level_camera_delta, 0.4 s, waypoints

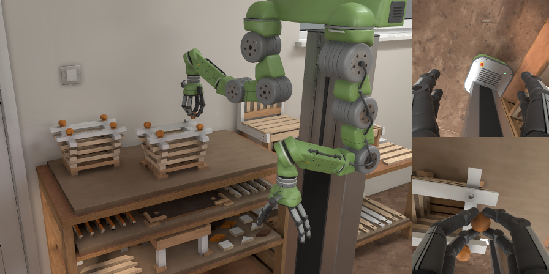R -54 523 1839, -1 100 1, 76 0 65, 5, tips 19 -10 145, 18 11 146, -18 11 146, -18 -9 146. L 242 681 1115, 0 100 0, -77 0 63, 126, tips 18 74 147, 18 -74 147, -18 -74 147, -18 74 147. Base. Camera 770, 0 33 95, 100 -1 0

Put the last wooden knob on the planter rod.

R496499482499489499495t499507497i501489496m501490496r501511496 L500500500500501500500 B500500500
